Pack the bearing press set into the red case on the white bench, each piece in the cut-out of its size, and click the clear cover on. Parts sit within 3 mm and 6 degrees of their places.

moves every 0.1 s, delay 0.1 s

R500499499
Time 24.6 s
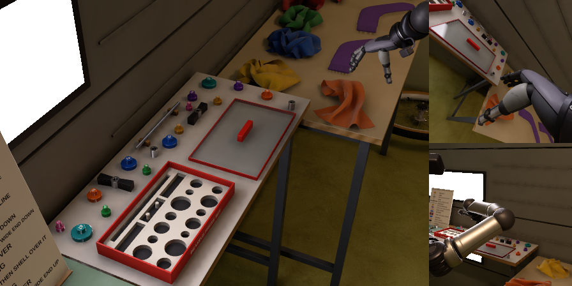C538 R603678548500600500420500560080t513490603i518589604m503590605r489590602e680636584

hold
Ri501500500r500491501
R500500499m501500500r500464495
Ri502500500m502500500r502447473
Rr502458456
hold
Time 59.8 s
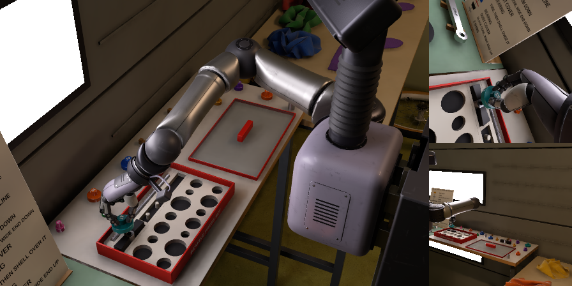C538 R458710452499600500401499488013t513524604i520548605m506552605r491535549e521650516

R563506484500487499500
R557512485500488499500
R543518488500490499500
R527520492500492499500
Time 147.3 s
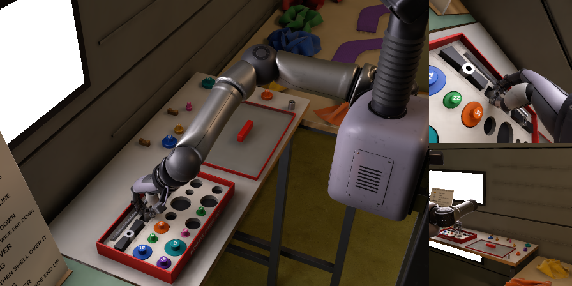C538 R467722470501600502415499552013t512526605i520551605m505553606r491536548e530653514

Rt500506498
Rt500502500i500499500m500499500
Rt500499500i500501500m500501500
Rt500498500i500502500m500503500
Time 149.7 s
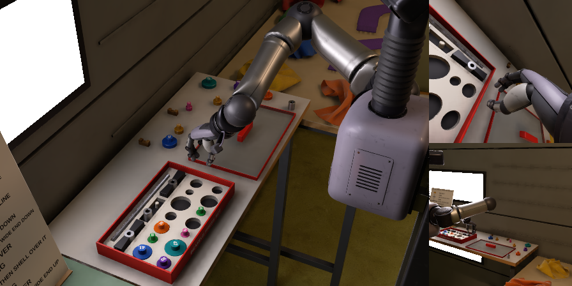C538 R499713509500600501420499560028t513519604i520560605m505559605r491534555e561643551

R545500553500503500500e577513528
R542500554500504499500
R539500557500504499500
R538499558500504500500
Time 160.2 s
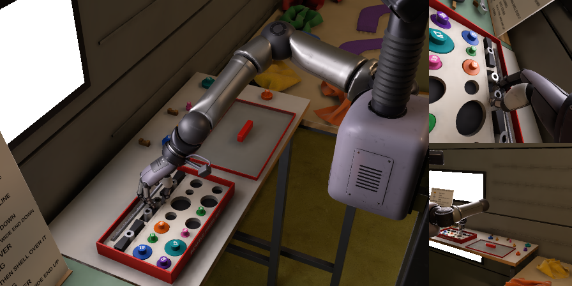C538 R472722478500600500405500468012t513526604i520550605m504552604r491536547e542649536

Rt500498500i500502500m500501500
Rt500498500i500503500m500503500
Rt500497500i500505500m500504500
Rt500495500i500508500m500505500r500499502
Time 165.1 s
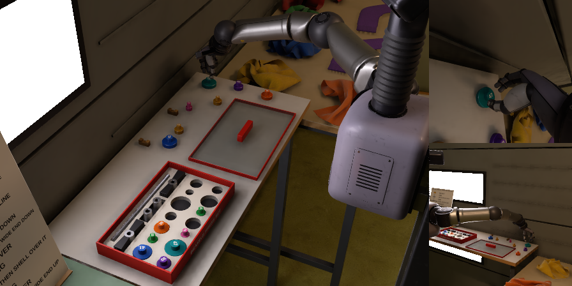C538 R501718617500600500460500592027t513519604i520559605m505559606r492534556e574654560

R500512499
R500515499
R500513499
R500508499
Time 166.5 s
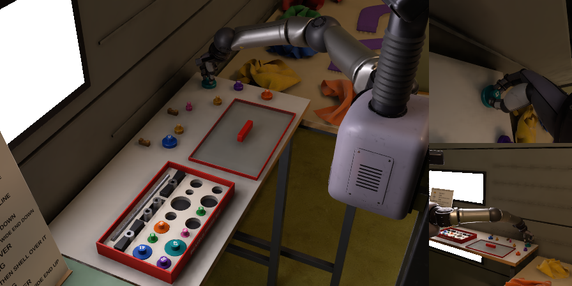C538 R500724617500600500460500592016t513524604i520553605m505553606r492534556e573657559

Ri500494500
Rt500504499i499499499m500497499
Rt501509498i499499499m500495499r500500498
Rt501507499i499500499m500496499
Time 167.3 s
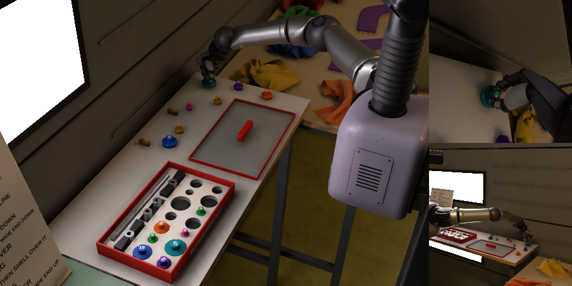C538 R500722617500600500460500592014t513523605i520550605m506551605r492534553e573656559

R496466456t500507498
R495477442t500508498m499496498r500501498
R494488435i499497499m499495498
R493495431r500501498e506492500
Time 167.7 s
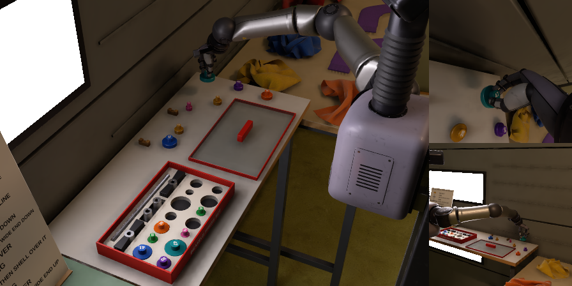C538 R499711605500600500460500592014t513524604i520550605m506551606r492534550e579648560

R493498430e499492498
R492498430e494494497
R493499430
R493499430
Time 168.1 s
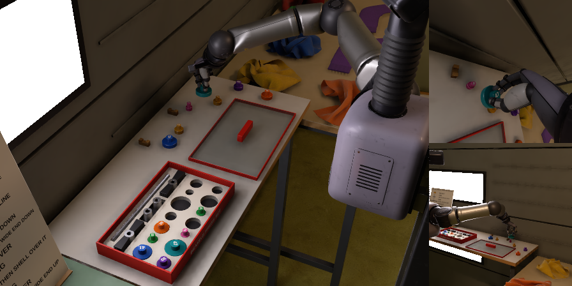C538 R496710582500600501460500592013t513524604i520550605m505551605r492535549e579645560

R493499430
R493498430
R493499430
R493499431
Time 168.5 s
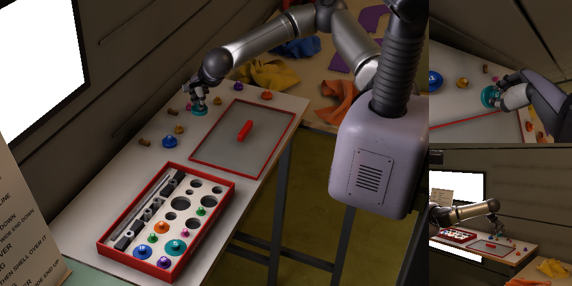C538 R494710558500600500460500592013t513524604i520550605m505551605r492535549e573642557

R493500431e466496481
R493499431e464497478
R493499431e463498475
R493499430
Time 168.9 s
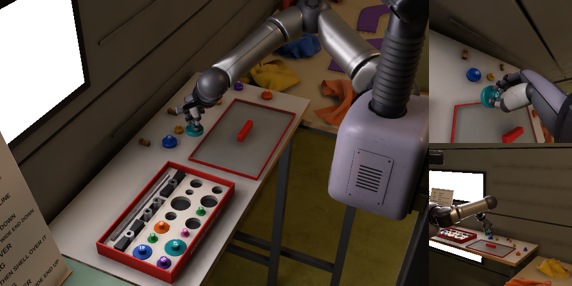C538 R491710535500600500460500592013t513524604i520550605m505551605r492535549e561640551

R493499430
R493499430
R493500430
R493500430
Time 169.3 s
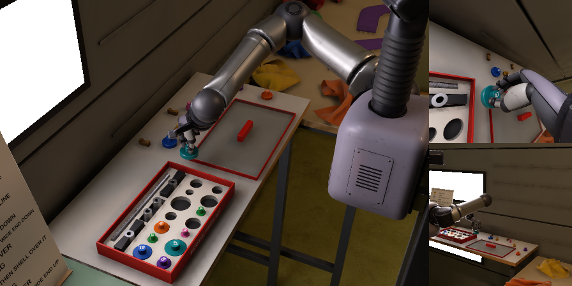C538 R488710511500600500460500592013t513524604i520550605m505551605r492535549e548639540

R493503433
R494508437t499508498i500498500e472513457
R496514449
R497518466
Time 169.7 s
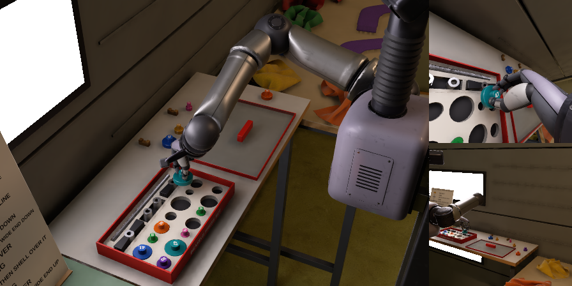C538 R486711489500600500460500592013t513524604i520550605m505551605r492535549e536641524

R499516482
R500510493
hold
hold
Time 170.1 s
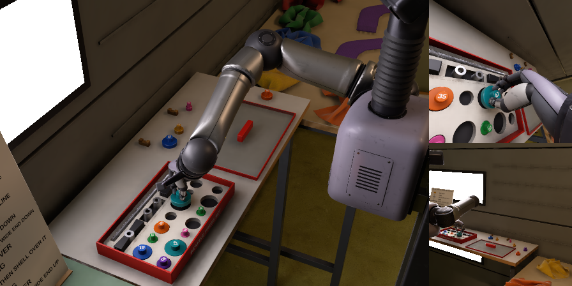C538 R485716480500600500460500592013t512524604i520550606m505551606r492535549e532645517

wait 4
R501500500
hold
hold
R500500500
R500502500501500502500
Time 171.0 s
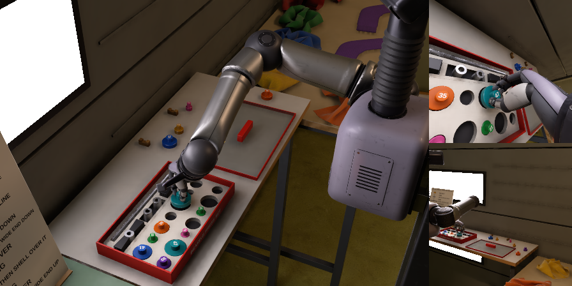C538 R485717480500600500460500592013t512524604i520550606m505551606r492535549e532646517

R500504501502500502500
R501505500
R500506500
R500506499
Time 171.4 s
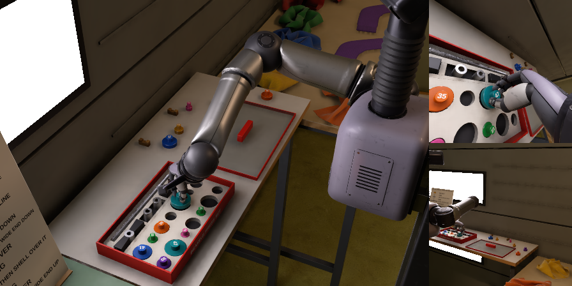C538 R485718480499600502460498592013t512524604i520550606m505551606r492535549e532646517

R501507499
R501508500
R501507500
R500503500
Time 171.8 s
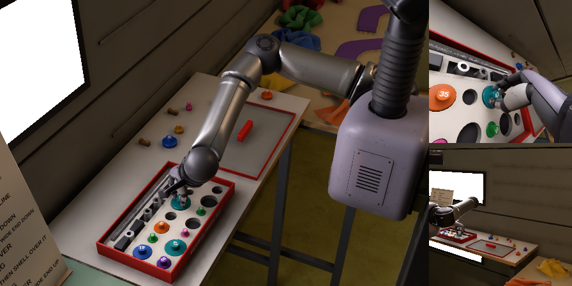C538 R485721480499600502460498592013t512524604i520549606m505550605r492535549e532647516

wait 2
Rt500504500m500497499
Rt500499500i500499500m500499500
Rt500499500i500502500m500502500
Rt500497500i500503500m500503500
Rt500497500i500505500m500504500
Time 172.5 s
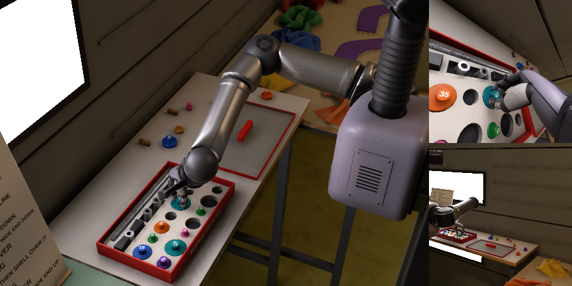C538 R485721480499600502460498592015t512522605i521550606m505551606r492535549e531648516

Rt500495500i500508500m500507500r500499502
Rt500495500m500505500r500499504
Rt501495500r500499505
Rr500500504
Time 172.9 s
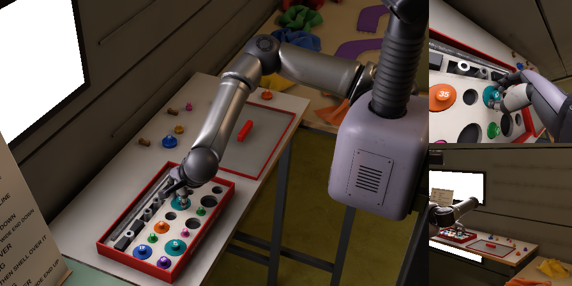C538 R485722480499600502460498592026t512519605i520557606m505558606r492534550e531648516

Rt500502500r500500503
R500494500t500504500
R500483503
R498477516
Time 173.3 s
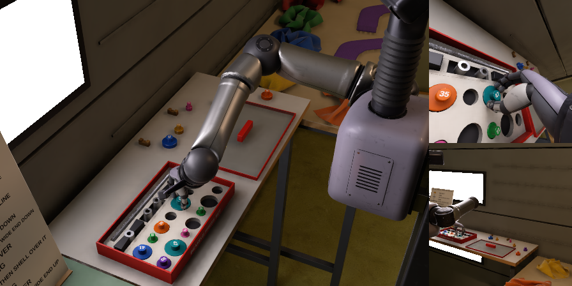C538 R485721480499600502460498592028t513518605i520559606m505558606r492534555e532648516

R495478536
R492484554
R490491564499500499500
R489496568
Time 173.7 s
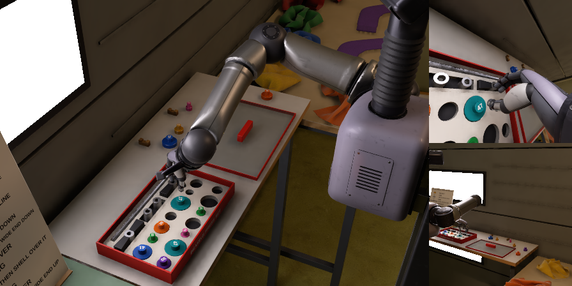C538 R483714490498600502460498592026t513520605i520559606m505558606r492534555e536643524

R489498568
R489499568
R489499568500500500500e523505530
R489501567
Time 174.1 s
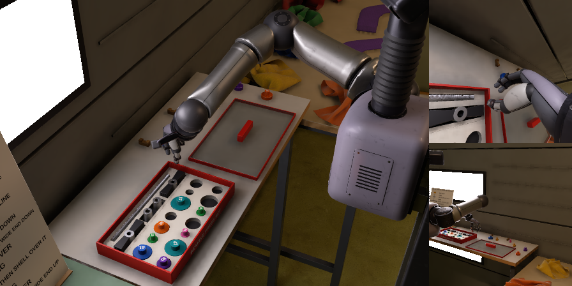C538 R479714513500600501460499592026t513520605i520559606m505558606r492534555e544642536

R490504564
R492507554500500500500
R494512539
R497511523
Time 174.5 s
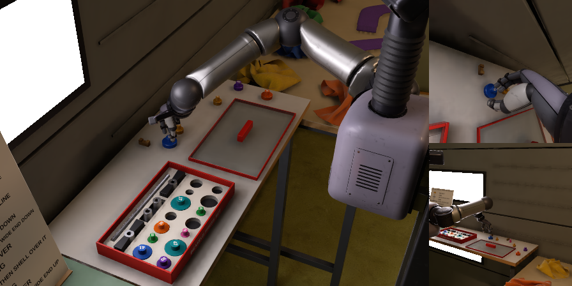C538 R476715536500600500460500592026t513520605i520559606m505558606r492534555e550644544

R498507510
hold
hold
hold
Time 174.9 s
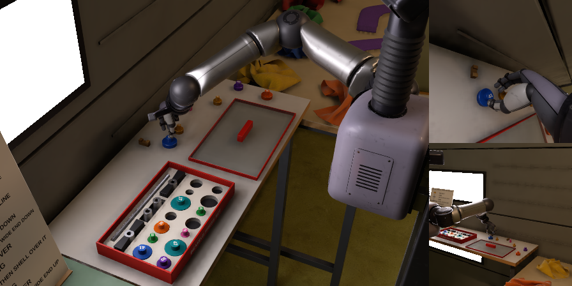C538 R475718542500600500460500592026t513520605i520559606m505558606r492534555e551646545

R501500499
hold
R501503499
R500509498
R500514498
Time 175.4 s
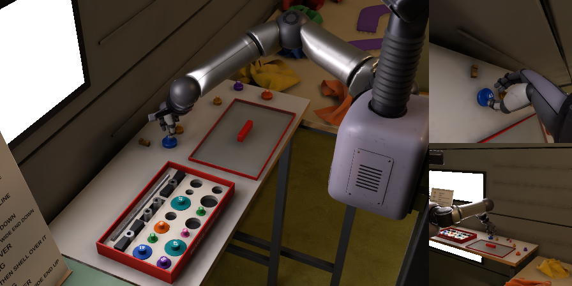C538 R475719542500600500460500592026t513520605i520559606m505558606r492534555e551647545

R500514499
R500510499500500500500
hold
hold
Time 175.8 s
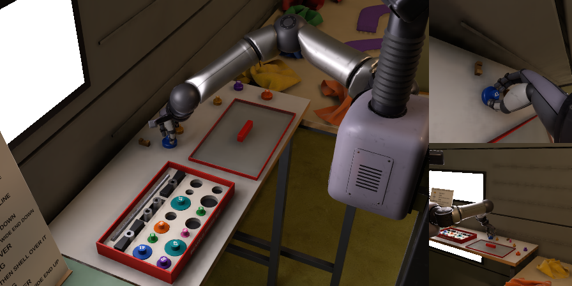C538 R475723542500600500460500592026t513520605i520559606m505558606r492534555e550649545

R500500499
hold
hold
hold
Rm501501500
hold
R500499498
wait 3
Rt500505500i499495500m500495500
Ri499494500
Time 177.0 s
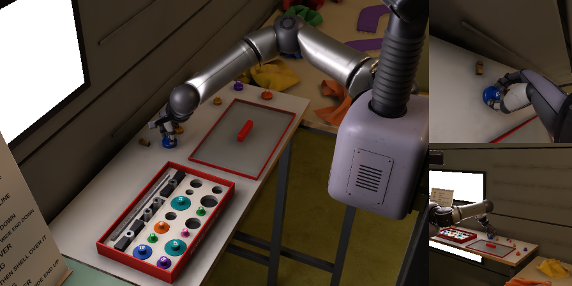C538 R474724541500600500460500592026t513520605i520559606m506559605r492534555e550649544

Rt500505500i500494500m499494500
Rt500505500i500500499m499494500
Rt500505500i500502500m500494500
Rt500502499i500498500m500499499
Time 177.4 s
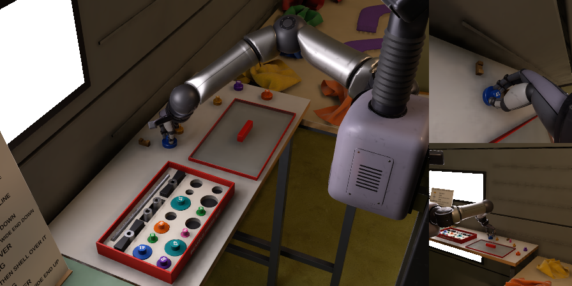C538 R474724541500600500460500592015t513525605i520553605m505553606r492534555e550649544

Rt500506498i500495499m500497498r500500499
Rt500507498i499494499r500500497
R501498499t500507498m500496498
R501488498t500507498
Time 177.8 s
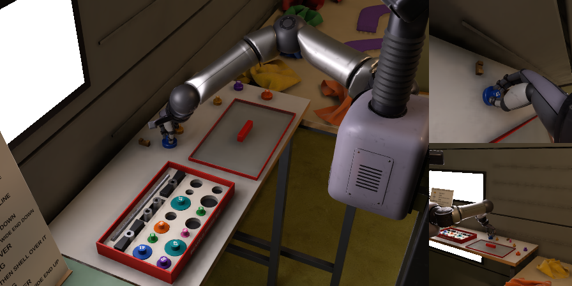C538 R474724541500600500460500592013t513526605i520551605m505552605r492534554e550649544

R502476496t500505499i500498500m500497499r500500498
R507466484500501500500r500500498
R513463470500502500500r500501498
R520471455
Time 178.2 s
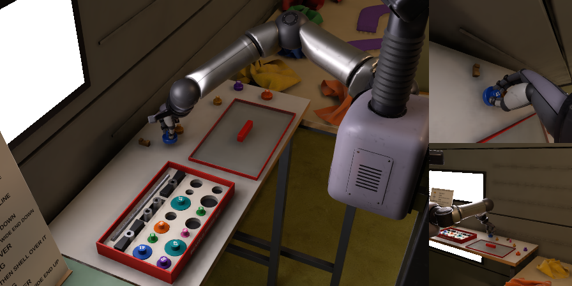C538 R475718540500600500460500592013t513526605i520551606m505553605r492534551e551646545

R525482445500502500500e496487492
R528492439500502499500t500506499i500497499m500496499e491494489
R528496437500503499500t500508498i499496499m500495499r500500499e487495485
R528499437500503499500
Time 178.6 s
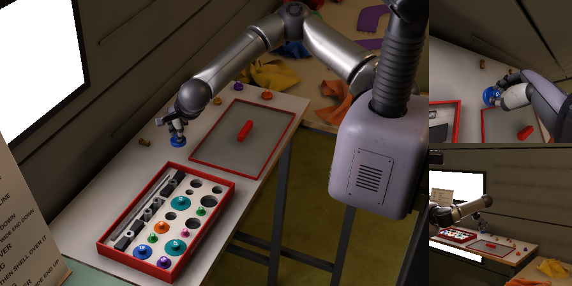C538 R483710523500600500462500593013t513526605i520551606m505552606r492535550e550640542

R528499437i499496499m500495498
R529500437500502500500t501508498r500501499
R529501438500502500500t501507498
R527506442500503500500t501506498i500497499
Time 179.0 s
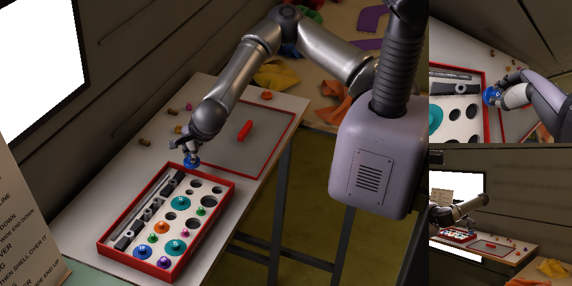C538 R492710502500600500465500594012t513526605i520551606m506552606r492535549e544639535

R524512448m499496498r500499501
R518517461
R511519476500501499500m500497499
R506514489
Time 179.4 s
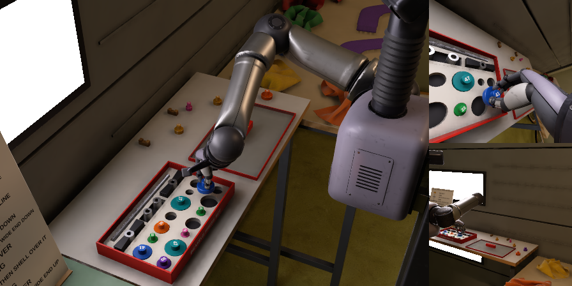C538 R500713484500600500468500595013t513526605i520550605m505551605r492535549e537640524

hold
R501502498
hold
hold
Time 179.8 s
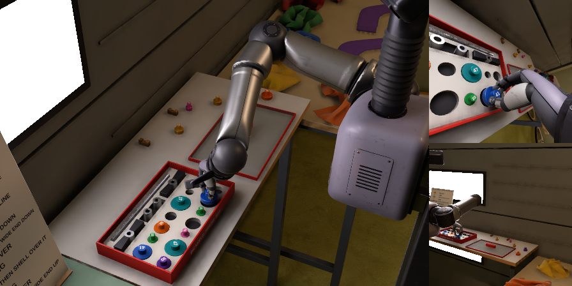C538 R502717481500600500468500595013t513526604i520550606m506552606r492535549e535642522

hold
R500500500500500501500
R501502499501500502500
R501504499
R501505499
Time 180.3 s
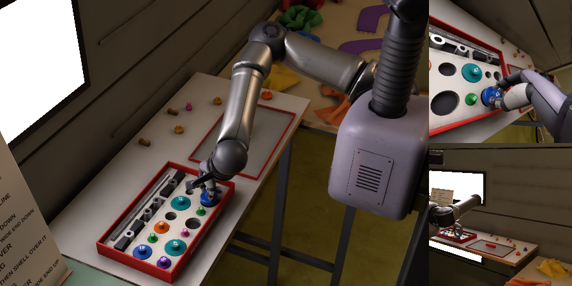C538 R502718481499600500468499595013t513526604i520550606m506552606r492535549e535643522

R500506499
R500507499
R500507499
R500508499m499495498
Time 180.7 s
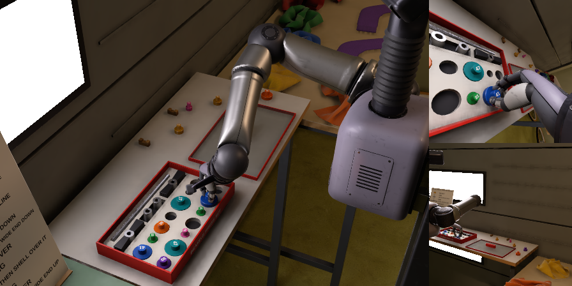C538 R502720481499600501468499595013t513526604i520550606m506552606r492535549e534644521

R500506499
hold
hold
R501500499501500500500
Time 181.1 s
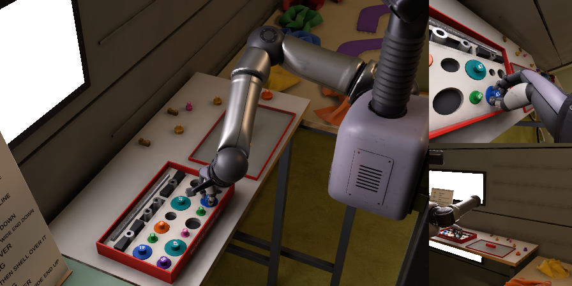C538 R501722481499600501468499595012t513526604i520550605m505552606r492535549e534645521

hold
hold
Rt501505499m500497499
Rt500502500i500499500m500499500
Rt500499500i500501500m500501500
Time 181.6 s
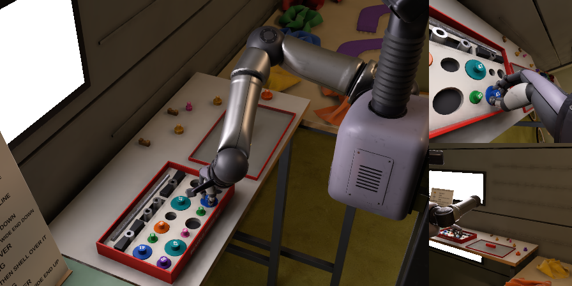C538 R502722481499600502468498595014t513525605i521552606m505553606r492535549e534645520

Rt500498500i500502500m500502500
Rt500496500i500503500m500503500
Rt500495500i500504500m500504500
Rt500494500i500506500m500505500r500499503
R500500500t500495500r500499504
R500500500t500499500m501503500r500499504
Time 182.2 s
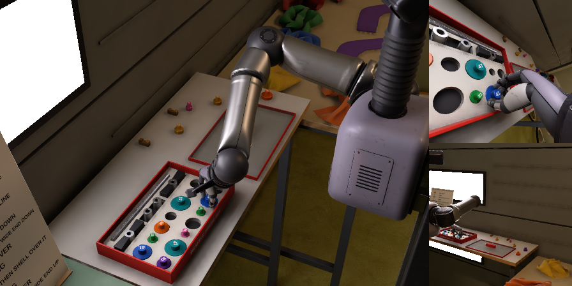C538 R502722481499600502468498595024t513520604i520557606m505557606r492534551e534645520

Rt500501500r500500503
R500498500i499500500r500500502
R501489502m500501500
R503480506r500500501e507491511
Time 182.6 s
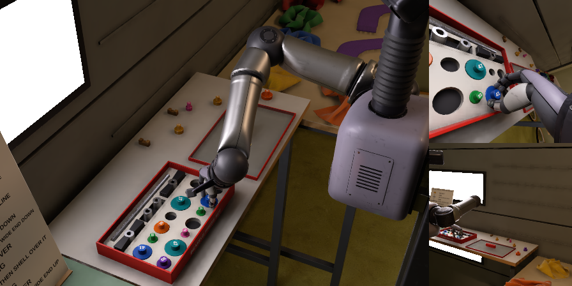C538 R502721481499600502468498595026t513520604i520559606m506559605r492534555e534645520

R509476522m500499500
R515479539
R520487553
R522493560
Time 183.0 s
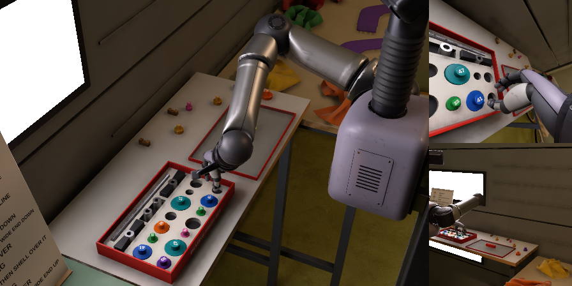C538 R505714490499600502468498595025t513520604i520558606m506558605r492534555e538641527

R523497561
R523499561499500499500e551497547
R523500561e556501545
R523500561e560503540
